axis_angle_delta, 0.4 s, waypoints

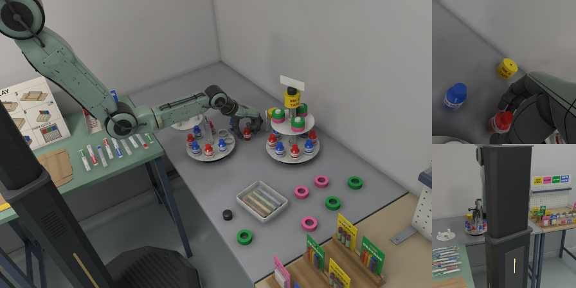R 654 -155 35, 0 0 -100, 97 -23 0, 44, tips 19 25 149, 31 88 150, 8 88 150, -13 48 80. Base. Camera -124 -989 893, 46 63 -62, 73 -67 -14

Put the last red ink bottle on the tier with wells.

position: 0.0 0.0 0.0; gripper: 3.0; thumb: 0.0 0.7 0.0; index: 0.0 -1.0 0.0; middle: 0.0 -0.8 0.0; ring: 0.0 0.0 0.0
base: 0.0 0.0 0.0
